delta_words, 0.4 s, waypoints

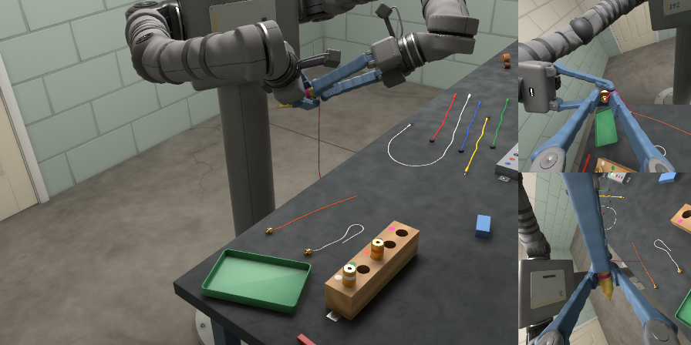R 65 427 988, 34 63 70, 18 69 -70, 17. L 94 410 977, -89 42 18, 42 61 67, 19. Camera 1594, -4 52 86, 100 8 0

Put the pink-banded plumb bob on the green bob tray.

R up 1 close 17 L up 1 tipaway 55 ccw 26 tipright 11
